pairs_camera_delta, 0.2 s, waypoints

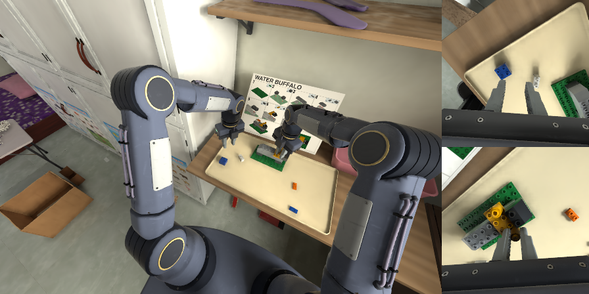R 262 29 743, 0 63 78, 49 68 -55, 15. L 35 -15 744, 0 63 78, 91 -33 27, 31. Base. Camera 1519, 0 -63 -78

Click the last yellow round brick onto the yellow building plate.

R: position x=+0 y=+0 z=+1 rotation rx=+0.1 ry=+0.0 rz=+0.0 grip=+10 | L: position x=+0 y=+0 z=+0 | base forward=+0 left=+0 turn_left=+0.0
